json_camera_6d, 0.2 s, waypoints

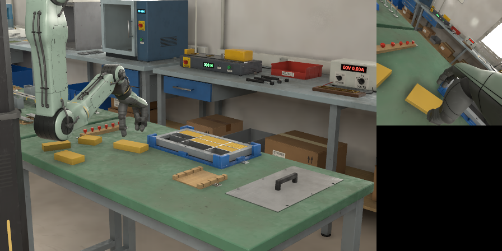R -215 14 2074, 1 97 25, 53 -22 82, 75, tips 20 9 148, 31 103 150, 8 104 149, -13 48 80. Base. Camera 624, 0 -97 -26
{"arm": {"position": [-0.215, 0.014, 2.074], "rotation": [-0.851, -0.128, 0.510, 0.526, -0.216, 0.823], "gripper": 0.075, "thumb": [0.020, 0.009, 0.148], "index": [0.031, 0.103, 0.150], "middle": [0.008, 0.104, 0.149], "ring": [-0.013, 0.048, 0.080]}, "base": [0.000, 0.000, 0.000]}

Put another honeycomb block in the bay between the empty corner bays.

{"arm": {"position": [-0.220, 0.033, 2.080], "rotation": [-0.857, -0.132, 0.498, 0.515, -0.216, 0.829], "gripper": 0.076, "thumb": [0.020, 0.009, 0.148], "index": [0.031, 0.103, 0.150], "middle": [0.008, 0.103, 0.149], "ring": [-0.013, 0.049, 0.080]}, "base": [0.000, 0.000, 0.000]}
